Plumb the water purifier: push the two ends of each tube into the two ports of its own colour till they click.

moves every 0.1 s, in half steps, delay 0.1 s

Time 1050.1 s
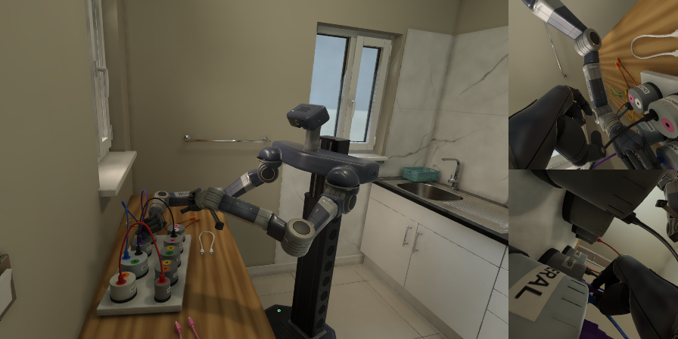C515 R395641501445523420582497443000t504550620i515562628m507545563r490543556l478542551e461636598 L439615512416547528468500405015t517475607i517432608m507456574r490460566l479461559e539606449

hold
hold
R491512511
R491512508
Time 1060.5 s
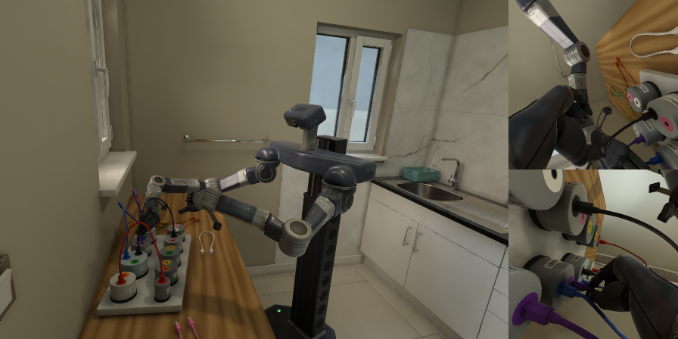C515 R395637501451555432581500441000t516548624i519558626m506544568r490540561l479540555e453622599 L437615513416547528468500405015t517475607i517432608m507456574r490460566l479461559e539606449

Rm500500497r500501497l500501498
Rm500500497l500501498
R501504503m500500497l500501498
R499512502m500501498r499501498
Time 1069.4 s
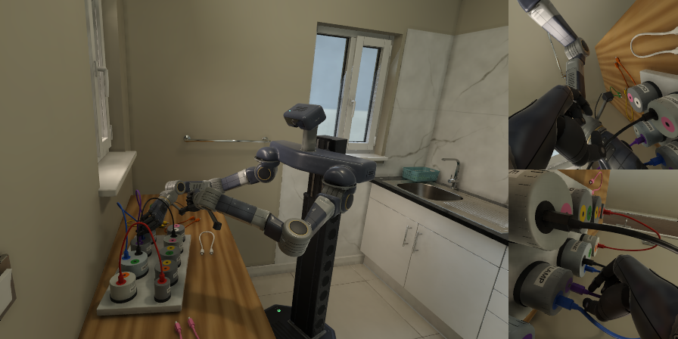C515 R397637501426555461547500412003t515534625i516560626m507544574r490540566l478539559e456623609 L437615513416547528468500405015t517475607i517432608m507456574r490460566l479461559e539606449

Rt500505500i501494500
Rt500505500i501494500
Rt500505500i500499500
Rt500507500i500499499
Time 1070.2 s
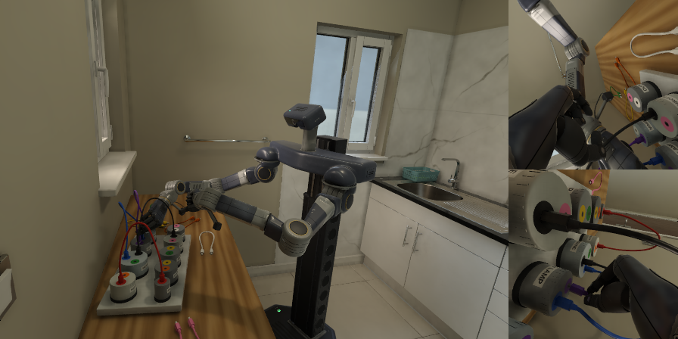C515 R397637500426555461547500412000t515539626i516556627m507544574r490540566l478539559e456623608 L437616513416547528468500405015t517475607i517432608m507456574r490460566l479461559e539606449

Rt503527488i506470487
Rm500500497r500500497
Rm500500497r500500497l501501498
Rm500500497l501501498
R503506502m500500497r500500497l500501498
R504514505m500500497r500500497l500500498
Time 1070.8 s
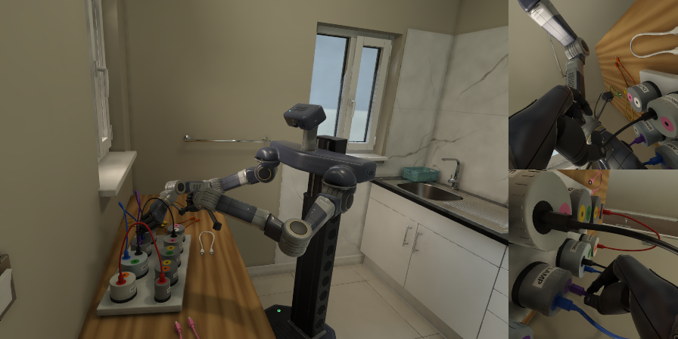C515 R397637500426555461547500412000t515539625i516555627m507544569r490540561l479540555e456623608 L437616513416547528468500405015t517475607i517432608m507456574r490460566l479461559e539606449

R503522506m500500497l500500498
R503528506m500500497r500501498l500500498
R502528504m500500497r500501498l500501498
Rm500501498
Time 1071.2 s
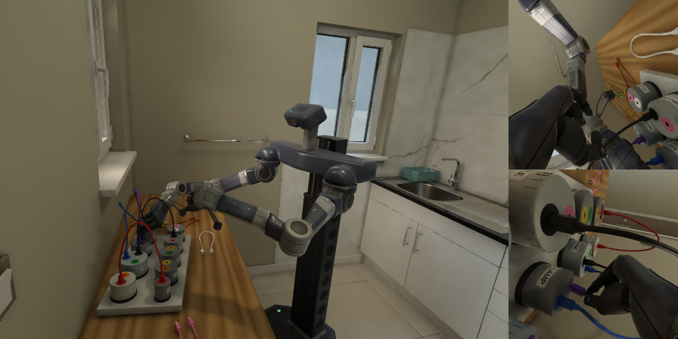C515 R397637501425553460547499412000t515539625i516555627m507544565r491540558l479540553e457625609 L437615513416547528468500405015t517475607i517432608m507456574r490460566l479461559e539606449

Rr499501499
Rl500501499
R502526501r499501499
R502534501r500502499
R500542500
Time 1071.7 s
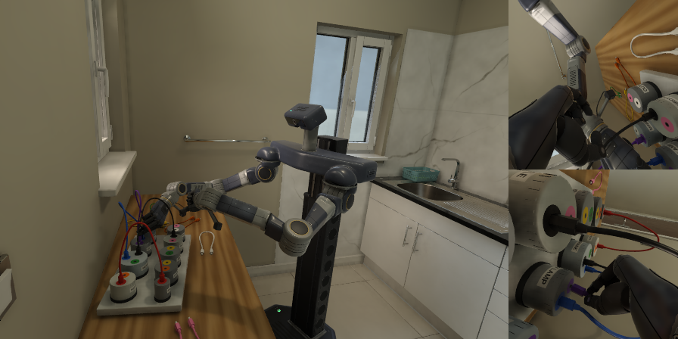C515 R397637501425553460547499412000t514539625i516555627m507545563r490541556l478542551e458626609 L437615513416547528468500405015t517475607i517432608m507456574r490460566l479461559e539606449

R499544502
R494542506
R490540513
R487540518
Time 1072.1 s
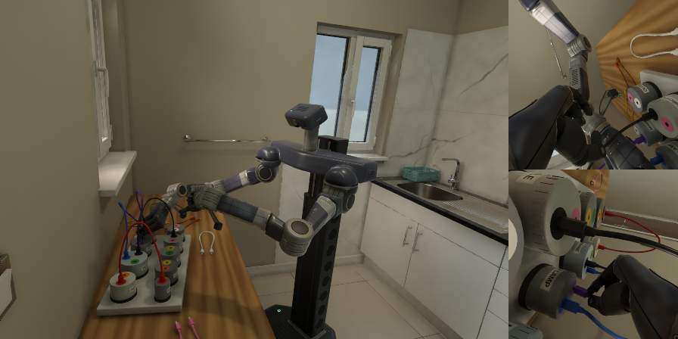C515 R398639501425552459547498412000t508540624i516556627m507545563r490543556l478542551e459627609 L438615512416547528468500405015t517475607i517432608m507456574r490460566l479461559e539606449

R487540518507502495500
hold
hold
R488544509
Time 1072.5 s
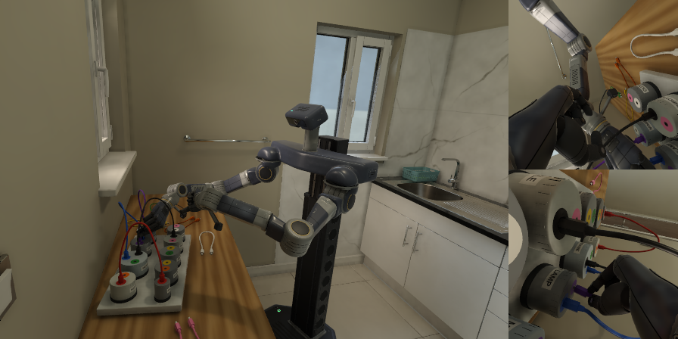C515 R398639502425552459547498412000t508541624i516557627m507545563r490543556l478542551e459628610 L438615512416547528468500405015t517475607i517432608m507456574r490460566l479461559e539606449

R489548507
R492548502e499502497
R494550499e497500494
R494550499t510525490
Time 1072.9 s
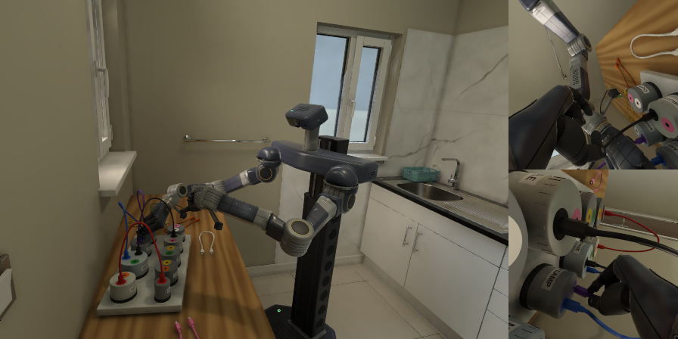C515 R398639501425551459547498412000t507541624i516557627m507545563r490543556l478542551e459628610 L438615513416547528468500405015t517475607i517432608m507456574r490460566l479461559e539606449

hold
hold
hold
R490526506
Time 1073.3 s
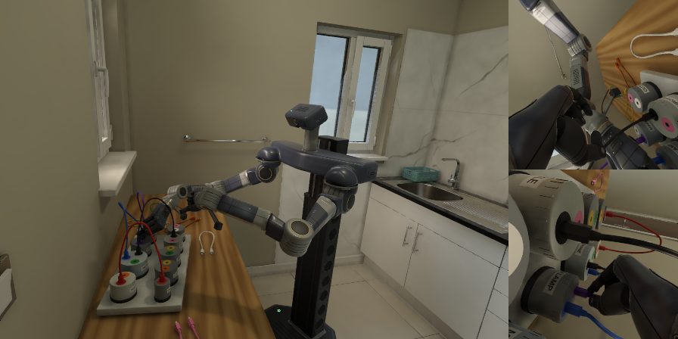C515 R398640501425552459547498412000t507541624i516557627m507545563r490543556l478542551e459628609 L438615513416547528468500405015t517475607i517432608m507456574r490460566l479461559e539606449

R490514506
R491502504
R491492504
R493492505
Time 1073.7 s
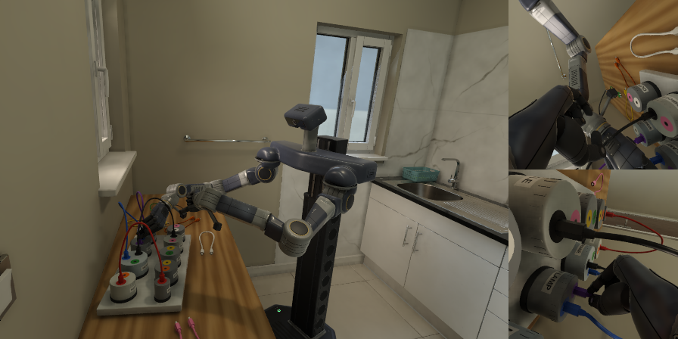C515 R398640500427555460547499412000t508541624i516556627m507545563r490543556l478542551e457626609 L437616512416547528468500405015t517475607i517432608m507456574r490460566l479461559e539606449

hold
hold
Rt509523491i506472488
R495496504t508511495i503484493m500499503r500499502l500499501
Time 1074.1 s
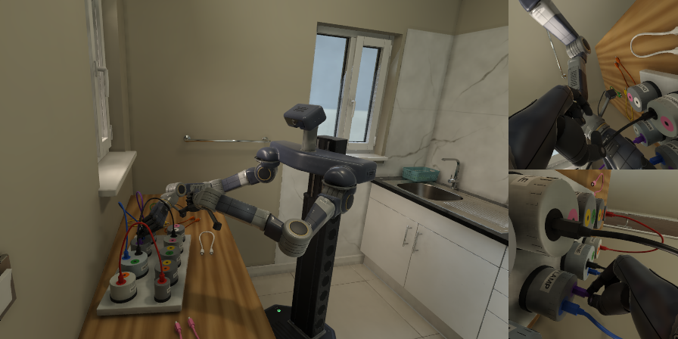C515 R398639500427555461547500412000t509541624i516556627m507545563r490543556l478542551e457625609 L437615512416547528468500405015t517475607i517432608m507456574r490460566l479461559e539606449

Rt507493499i500505499m500500506r500499504l501498506
Rt506484500i499516499m500499510r500498509l501497507
Rt506482500i499515498l501498507
R501496503t502486501i499513499m500498504
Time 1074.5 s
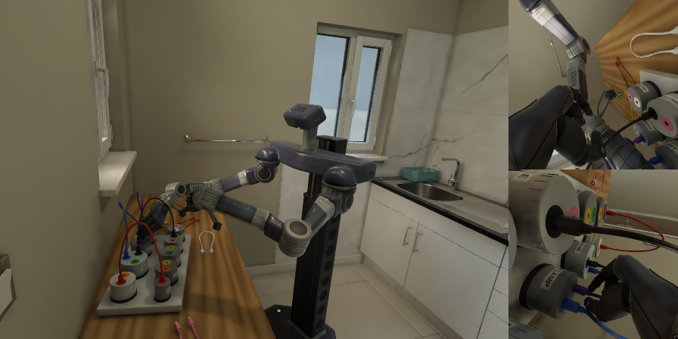C515 R397639501426555461547500412006t515533624i516564626m507544571r490541562l479539556e457625609 L437615513416547528468500405015t517475607i517432608m507456574r490460566l479461559e539606449

Rt501488501i500503500m500500502r500500502
Rt500489501l500500501
Rt500489501
Rt500488501
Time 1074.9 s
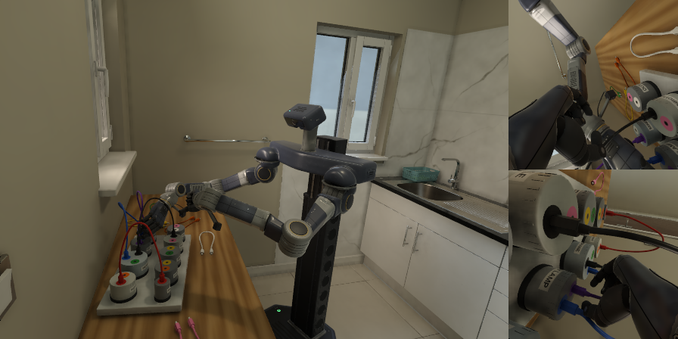C515 R397639500426555461547500412015t516527624i515571626m507544574r490541565l479539560e457625609 L437615512416547528468500405015t517475607i517432608m507456574r490460566l479461559e539606449

hold
Rt499488501
Rt499487501
R503496511
R517490519t499487501
R531486527e509500528
R540486527e511500529
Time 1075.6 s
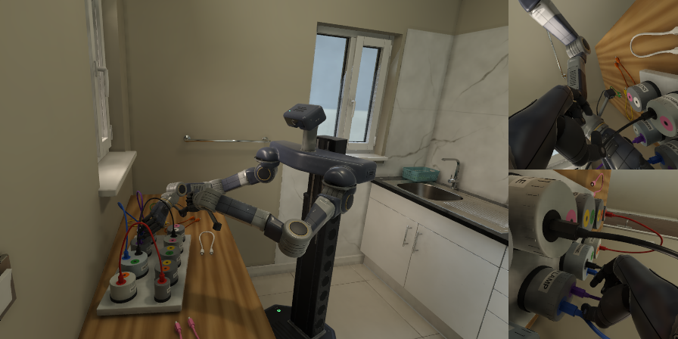C515 R399638501426555461547500412019t515523624i515571626m507544574r490541565l479539560e458625610 L437616512416547528468500405015t517475607i517432608m507456574r490460566l479461559e539606449

R535488523e509502524
R531486518t504490501
hold
Rt507491501
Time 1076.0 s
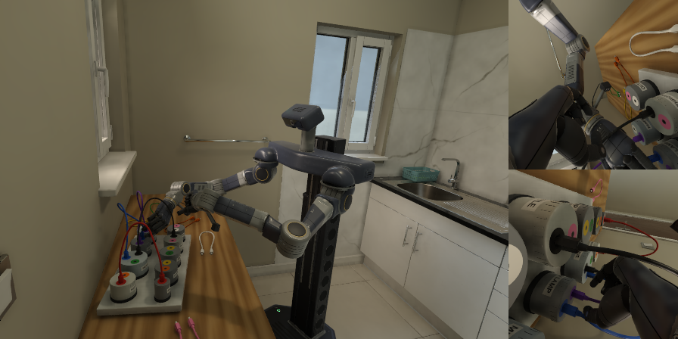C515 R402638503427555460548500412020t510523624i515571626m507544574r490541565l479539560e459626614 L436616512417548528468501405015t517475607i517432608m507456574r490460566l479461559e539606449

Rt504499501
Rt500507500
Rt499509500
R498504492
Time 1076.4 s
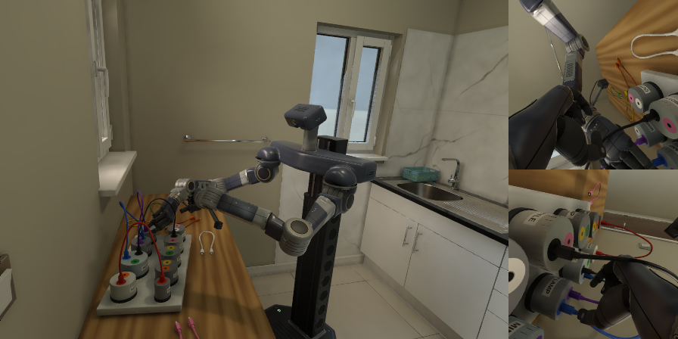C515 R405636506426555461547500412024t516518625i515571626m507544574r490541565l479539560e460626615 L437615513416547528468500405015t517475607i517432608m507456574r490460566l479461559e539606449

R501500494t499504499
R503500495
R501500494
R501502494
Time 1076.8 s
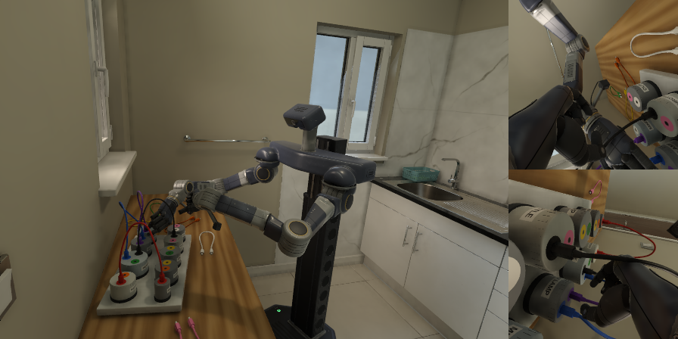C515 R405637504426555461547500411019t515524624i515571626m507544574r490541565l479539560e459626614 L437615513416547528468500405015t517475607i517432608m507456574r490460566l479461559e539606449

hold
hold
hold
R520494509
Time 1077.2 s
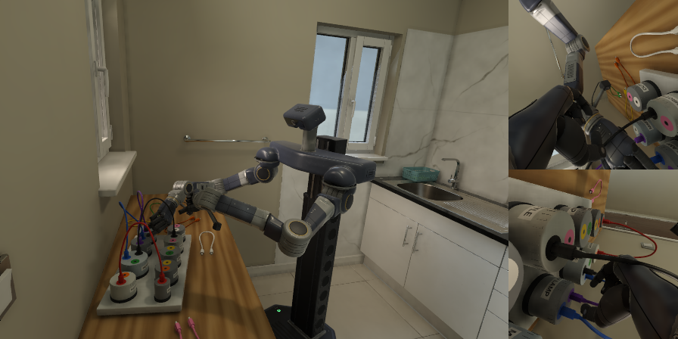C515 R404637504426555461547500411018t515524624i515571626m507544574r490541565l479539560e459626614 L437616513416547528468500405015t517475607i517432608m507456574r490460566l479461559e539606449

R534490517
R541488521
R539488520
R525492512
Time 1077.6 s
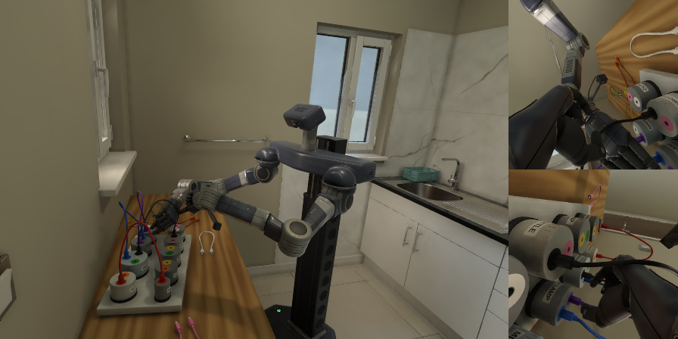C515 R410636507426555461547500412018t515524624i515571626m507544574r490541565l479539560e461627617 L437616513416547528468500405015t517475607i517432608m507456574r490460566l479461559e539606449

hold
hold
hold
hold
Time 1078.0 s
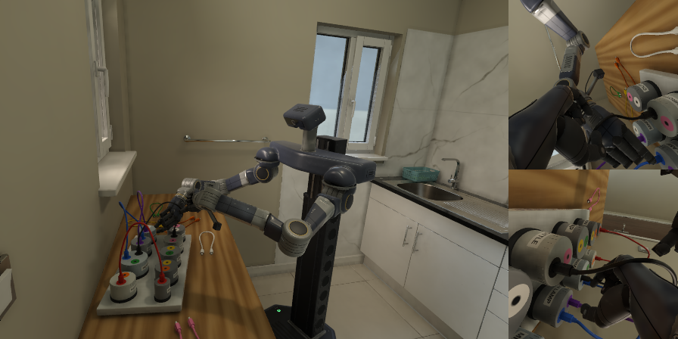C515 R413635508426555461547500411018t515524624i515571626m507544574r490541565l479539560e463628619 L437616513416547528468500405015t517475607i517432608m507456574r490460566l479461559e539606449

hold
R506496501
R507494504
R508494507
R509492508
R509494505
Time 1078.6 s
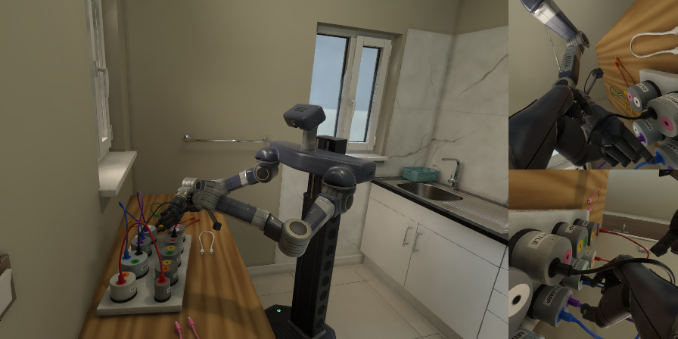C515 R413635509426555461547500411018t515524624i515571626m507544574r490541565l479539560e463628620 L437616513416547528468500405015t517475607i517432608m507456574r490460566l479461559e539606449

hold
hold
R520494509e504496509
R536490518e511500520
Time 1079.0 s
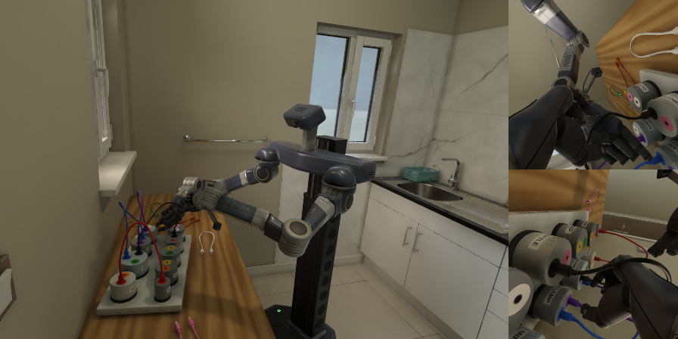C515 R414634509426555461547500411018t515524624i515571626m507544574r490541565l479539560e464627621 L437616513416547528468500405015t517475607i517432608m507456574r490460566l479461559e539606449

R543488522e515504522
R542488519
R528490511
hold
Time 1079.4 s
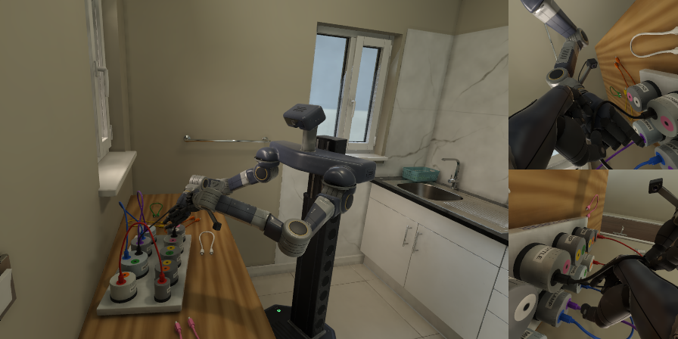C515 R421632514426555461546500411018t515524624i515571626m507544574r490541565l479539560e467628625 L437616513416547528468500405015t517475607i517432608m507456574r490460566l479461559e539606449

hold
R526490508
R543486518
R553484521
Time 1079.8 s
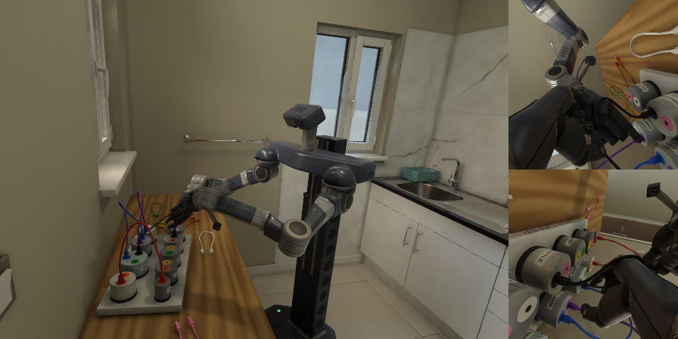C515 R423632515425555462546501411018t515524624i515571626m507544574r490541565l479539560e468629626 L437616513417547529468500405016t517475607i517431607m507456574r490460566l479461559e540606449

R561480519
R559476511
hold
Li499499504
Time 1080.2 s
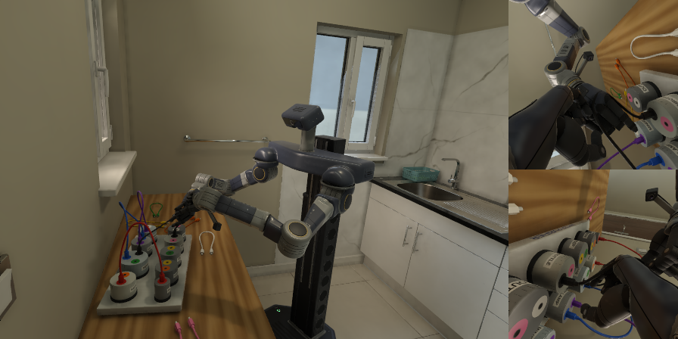C515 R425633518426556464544501410018t515524624i515571626m507544574r490541565l479539560e470630629 L437616512417548529467501405015t517475607i518434605m507456574r490460566l479461559e540606448

Rr500499501
Li499498505
hold
R552476502 Li499497505
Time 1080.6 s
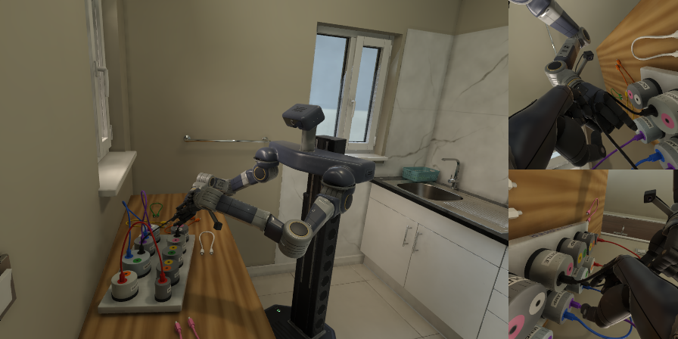C515 R426632519426556464544500410018t515524624i515571626m507544574r490540566l479539560e471630629 L438615513417547530467501406015t517474607i518434605m507456574r490460566l479461559e540606448

R567472511
R582468515 Li499497506
R592464516
R510494503499500502500t500499500r499501500 L511494504499500502500
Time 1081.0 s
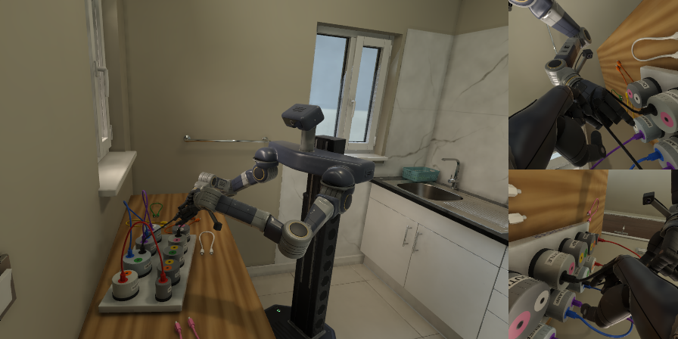C515 R428633522426557465542500409018t515524624i515571626m507544574r490540566l479539560e473631631 L439615513418548531465501406016t517475607i517430607m507456574r490460566l479461559e541606448

R499494497 Li499501503
R499490506 Li499498501
Li500500499
Li500500498
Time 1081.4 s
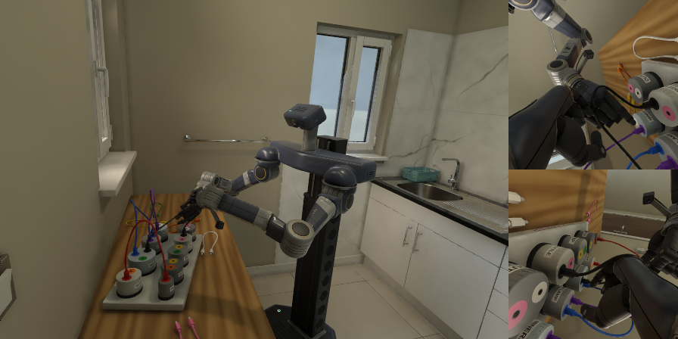C515 R430632523425557466542500409019t515523624i515571626m507544574r489540566l479539560e474632631 L441614514418547532464501407016t517475607i516431611m507456574r490460566l479461559e541606448

Rr501500500 Li500500498
Li500501498
Li500501498
hold
